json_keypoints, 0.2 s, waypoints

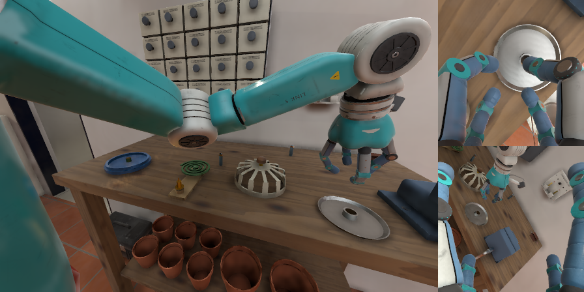R 345 -245 331, 43 88 -19, 90 -43 2, 126, tips 0 -73 123, 72 0 123, 0 72 123, -72 0 123. L 527 52 114, 35 -9 -93, 31 -93 21, 37, tips 0 25 123, 25 0 123, 0 -25 123, -25 0 123. Base. Head 44 20. Camera 143 64 263, 68 65 -35, 69 -72 0
{"right": {"points": [293.3, -350.6, 353.1, 278.8, -212.9, 329.4, 410.5, -276.2, 331.7], "thumb": [0.0, -72.6, 123.2], "index": [72.4, 0.0, 123.3], "middle": [0.0, 72.4, 123.3], "ring": [-72.4, 0.0, 123.3]}, "left": {"points": [485.0, 63.0, 225.7, 536.0, 25.8, 119.7, 518.2, 78.4, 107.9], "thumb": [0.0, 24.9, 123.1], "index": [25.1, 0.0, 123.1], "middle": [0.0, -25.2, 123.1], "ring": [-25.2, 0.0, 123.1]}, "base": [0.0, 0.0, 0.000], "head": [0.765, 0.352]}

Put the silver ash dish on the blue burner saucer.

{"right": {"points": [293.3, -350.6, 352.8, 278.8, -212.9, 329.2, 410.5, -276.1, 331.5]}, "left": {"points": [505.1, 45.5, 205.5, 544.4, 13.6, 93.0, 522.6, 65.6, 85.1], "thumb": [0.0, 25.6, 123.4], "index": [24.7, 0.0, 123.5], "middle": [0.0, -24.8, 123.5], "ring": [-24.8, 0.0, 123.5]}}
